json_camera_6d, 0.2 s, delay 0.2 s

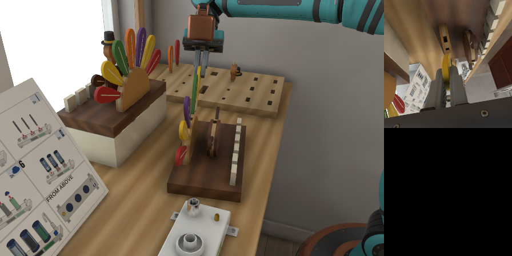R 21 -152 965, -12 97 -22, 99 10 -13, 7. Base. Camera 554, 3 -86 -51
{"arm": {"position": [0.021, -0.152, 0.965], "rotation": [0.104, 0.229, 0.968, 0.987, 0.098, -0.129], "gripper": 0.007}, "base": [0.000, 0.000, 0.000]}

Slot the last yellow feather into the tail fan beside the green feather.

{"arm": {"position": [0.020, -0.147, 0.964], "rotation": [0.104, 0.231, 0.967, 0.985, 0.109, -0.132], "gripper": 0.000}, "base": [0.000, 0.000, 0.000]}
